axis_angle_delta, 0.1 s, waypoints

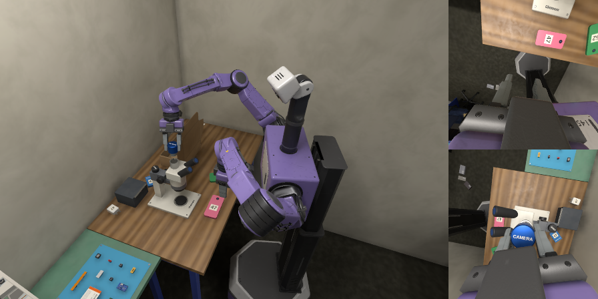R 527 -50 366, -1 34 -94, 100 6 1, 45. L 289 102 287, 1 0 -100, -28 -96 0, 45. Base. Camera 263 822 1084, 4 -77 -63, -100 -6 2

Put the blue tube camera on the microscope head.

right position: -0.1 0.2 -1.3; rotation: 0.07 0.82 0.57 1.0; gripper: 3.4
left position: 0.1 -0.1 0.0; rotation: -0.44 -0.90 -0.02 0.8
base: 0.0 0.0 0.0
